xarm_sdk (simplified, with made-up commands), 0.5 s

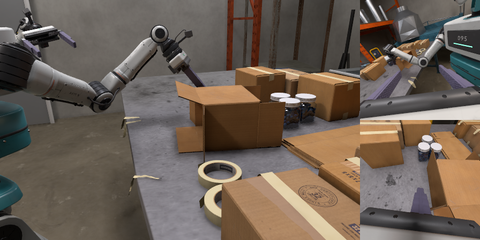R 599 -467 1013, 26 -57 -78, -91 -41 0, 0. L 397 71 1178, -21 -92 -32, -95 27 -16, 128. Camera -277 -899 1263, 80 50 -35, 52 -86 -4
right.set_servo_cartesian([598.9, -467.0, 1012.9, 179.9, -38.6, -65.5])
right.set_gripper_position(0)
left.set_servo_cartesian([397.0, 71.2, 1177.7, -153.3, -68.9, -131.2])
left.set_gripper_position(850)

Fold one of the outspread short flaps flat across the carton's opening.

right.set_servo_cartesian([555.3, -407.4, 1016.7, 180.0, -39.6, -65.8])
right.set_gripper_position(1)
left.set_servo_cartesian([396.6, 71.7, 1177.8, -153.2, -68.9, -131.3])
